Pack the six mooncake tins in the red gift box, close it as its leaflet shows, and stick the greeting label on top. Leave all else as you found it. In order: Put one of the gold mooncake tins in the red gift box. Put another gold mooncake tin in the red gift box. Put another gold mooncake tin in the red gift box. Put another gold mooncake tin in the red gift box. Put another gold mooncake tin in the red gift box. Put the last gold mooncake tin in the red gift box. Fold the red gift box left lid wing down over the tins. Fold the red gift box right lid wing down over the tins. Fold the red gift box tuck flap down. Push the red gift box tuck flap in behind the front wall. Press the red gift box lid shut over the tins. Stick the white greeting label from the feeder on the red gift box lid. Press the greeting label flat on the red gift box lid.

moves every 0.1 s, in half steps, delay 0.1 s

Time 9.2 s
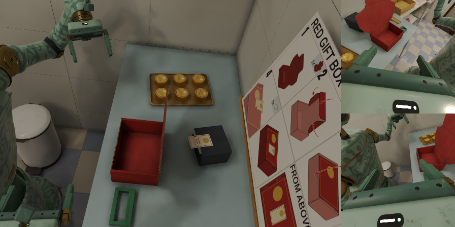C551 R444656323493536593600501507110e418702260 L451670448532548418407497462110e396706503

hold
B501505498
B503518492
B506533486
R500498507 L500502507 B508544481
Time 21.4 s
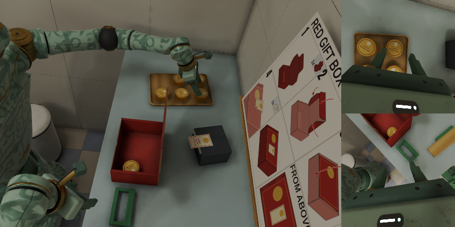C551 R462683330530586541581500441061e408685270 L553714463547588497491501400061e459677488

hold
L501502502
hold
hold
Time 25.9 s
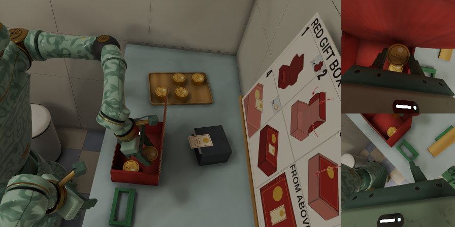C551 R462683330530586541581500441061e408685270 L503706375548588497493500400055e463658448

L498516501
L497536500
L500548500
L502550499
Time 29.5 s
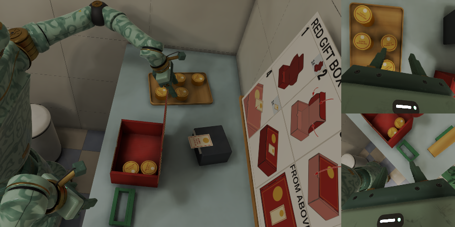C551 R462683330530586541581500441061e408685270 L529713458547588500494504400061e448663506

L529508526495502496500
L510502507
hold
hold
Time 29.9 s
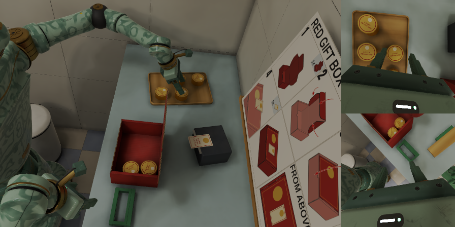C551 R462683330530586541581500441061e408685270 L534715463548588497493500400061e448666506

hold
hold
L500500500500510500515
L501502502500524500500
L501504504500540500500
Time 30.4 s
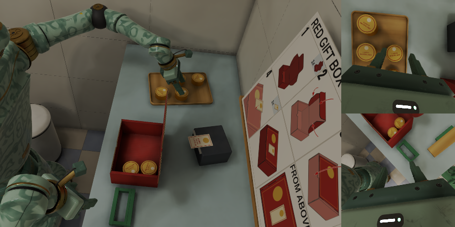C551 R462683330530586541581500441061e408685270 L534715462548587495490500401067e448666506

L502506506500552500500
L502506506500560500500
L499510506500558500500
L498524504499544498500
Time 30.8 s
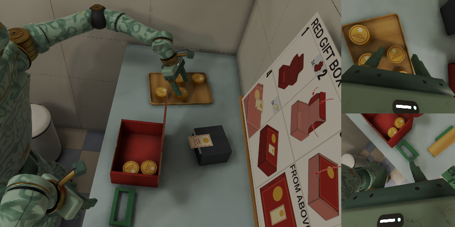C551 R462683330530586541581500441061e408685270 L535717463543588479456500410076e447668508

L500538503499528498500
L500546503
L500544500500504500500
L499528498
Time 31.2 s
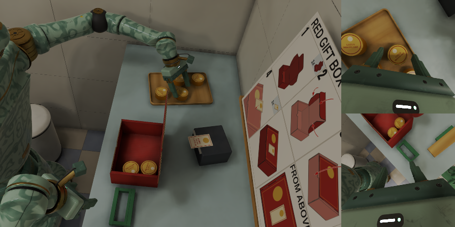C551 R462683330530586541581500441061e408685270 L535724464538587469437500422076e447673508

hold
L498500501
hold
hold
hold
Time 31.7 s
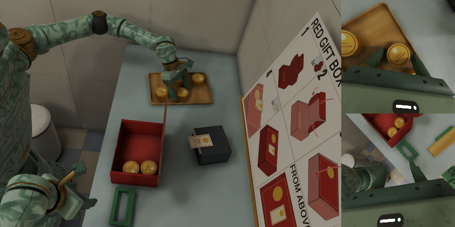C551 R462683330530586541581500441061e408685270 L535728464538587469437500423076e447674508

L498498501500500500473
hold
hold
hold
L499482498
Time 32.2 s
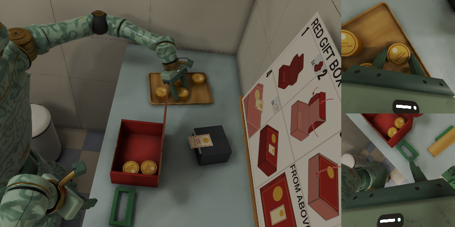C551 R462683330530586541581500441061e408685270 L535728464538587469437500423056e447674508

L499452498
L480428483500500500490
L451422454501500502500
L424432430501502504500
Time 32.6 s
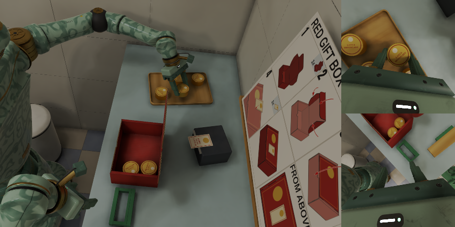C551 R462683330530586541581500441061e408685270 L534719463538587469437500422056e446671509

L405446418
L393456412500504503500
L391460409500504503500e492472506
L404460399e509468486
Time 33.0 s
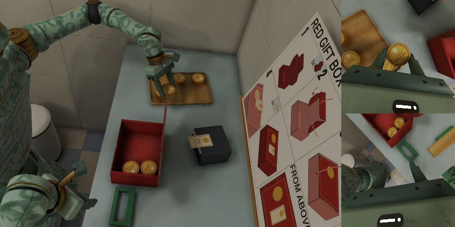C551 R462683330530586541581500441061e408685270 L515707447536588469436499423056e443665513

L423460388
L447466373
L470480364499500498500
L486500359
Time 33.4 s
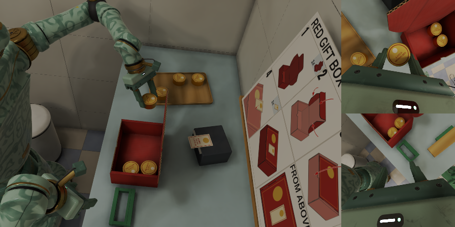C551 R462683330530586541581500441061e408685270 L499700424535589469436499424056e448659505

L498520362498498497500
L504532380
L504532408
L504524445499498498500
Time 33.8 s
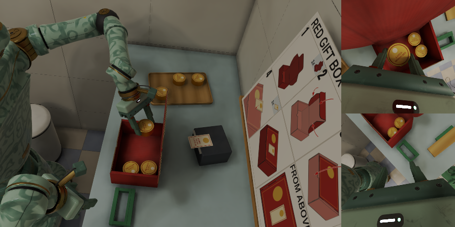C551 R462683330530586541581500441061e408685270 L498703396536588470436500423056e460658483

L502510476
L499502496499500498500
hold
hold
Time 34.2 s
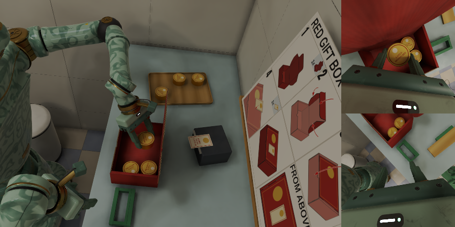C551 R462683330530586541581500441061e408685270 L499706389537588469437500422056e462660476

hold
L500518497
L499536496
L499550496
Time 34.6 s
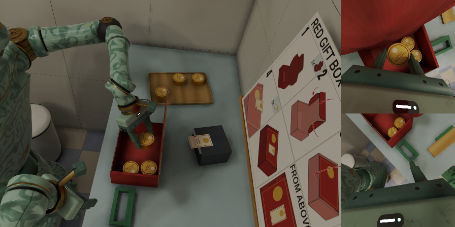C551 R462683330530586541581500441061e408685270 L499707389537587469437500422056e462661476

L500552497
L503552500
L501552502
L500542503
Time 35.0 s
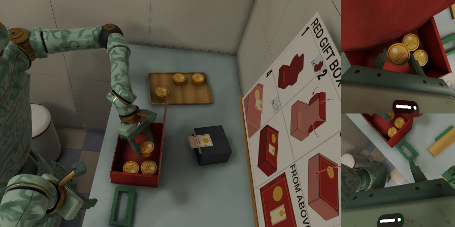C551 R462683330530586541581500441061e408685270 L499719388537588469437500422056e463667475

L498532501
L498524501
L500518500
hold
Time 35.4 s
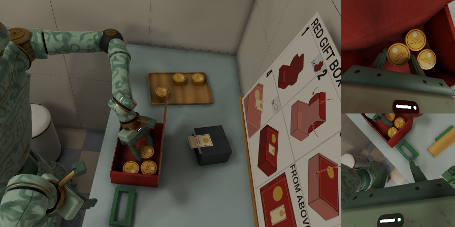C551 R462683330530586541581500441061e408685270 L500726388537587469437500422056e463672475

L497502500
L497498500
hold
L500498500502500499510
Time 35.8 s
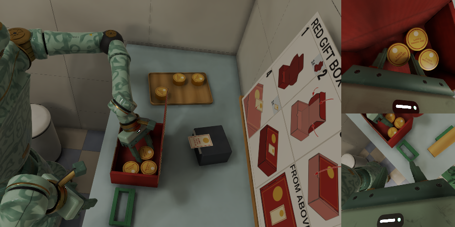C551 R462683330530586541581500441061e408685270 L499728388537587469437500422056e463673475

L500498500502500499505
L498494501500500500500
L498474501
L498448501e500464503
